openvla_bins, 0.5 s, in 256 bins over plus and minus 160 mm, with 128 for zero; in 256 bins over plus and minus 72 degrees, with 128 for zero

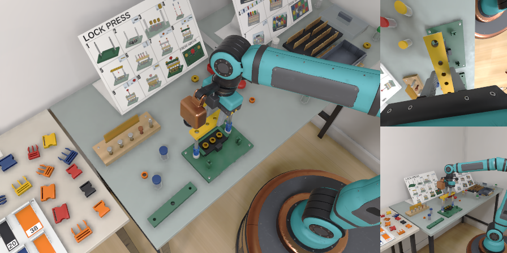R 73 -27 942, -11 60 79, 65 64 -41, 32. Camera 949, 0 -54 -84

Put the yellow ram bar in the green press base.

128 140 146 128 128 128 1
